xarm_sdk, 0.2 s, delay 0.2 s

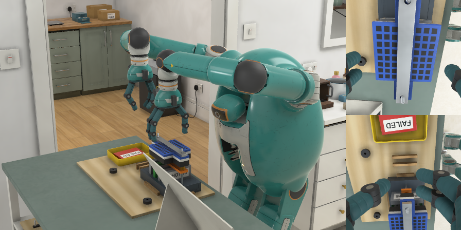R 415 -145 240, -1 0 -100, -100 1 1, 30, tips 0 -24 145, 12 23 146, -12 23 146. L 415 42 198, -1 0 -100, -100 2 1, 102, tips 0 60 147, 12 -59 147, -12 -59 147. Base. Camera 1219 1401 797, -49 -81 -32, -86 52 0
right.set_servo_cartesian([414.9, -145.2, 240.2, 179.5, 0.2, -90.4])
right.set_gripper_position(203)
right.move_thumb(0.0, -24.4, 145.2)
right.move_index(11.5, 23.1, 146.4)
right.move_middle(-11.5, 22.6, 146.2)
left.set_servo_cartesian([414.8, 41.7, 198.3, 179.7, 0.1, -91.0])
left.set_gripper_position(686)
left.move_thumb(0.0, 60.0, 146.7)
left.move_index(11.5, -58.5, 147.3)
left.move_middle(-11.5, -59.4, 147.5)
base.move(0.0, 0.0, 0.0)

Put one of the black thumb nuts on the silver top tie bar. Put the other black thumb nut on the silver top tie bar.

right.set_gripper_position(204)
right.move_thumb(0.0, -24.5, 145.1)
right.move_index(11.5, 23.2, 146.3)
right.move_middle(-11.5, 22.7, 146.1)
left.set_servo_cartesian([431.8, 49.4, 213.6, 179.4, 0.1, -87.6])
left.set_gripper_position(536)
left.move_thumb(0.0, 48.9, 145.1)
left.move_index(11.5, -45.1, 146.2)
left.move_middle(-11.5, -46.5, 146.5)
